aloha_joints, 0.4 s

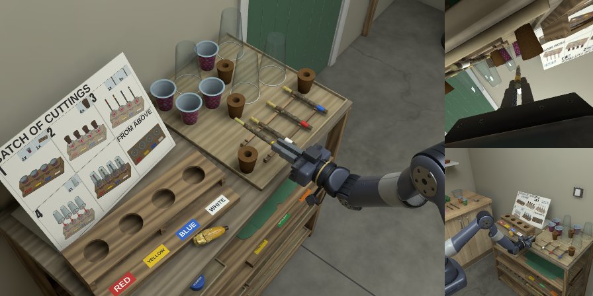R joints 17 66 80 -27 -57 -157, 745 -125 102, 100 9 -3, -8 99 15, 12. Torso joints 492. Base. Camera 273 550 1139, 43 -43 -79, -70 -71 1
[0.305, 1.147, 1.396, -0.476, -0.996, -2.733, 0.11, 0.492, 0.000, 0.000, 0.000]

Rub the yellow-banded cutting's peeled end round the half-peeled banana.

[0.122, 1.111, 1.642, -0.220, -1.238, -2.441, 0.00, 0.492, 0.000, 0.000, 0.000]
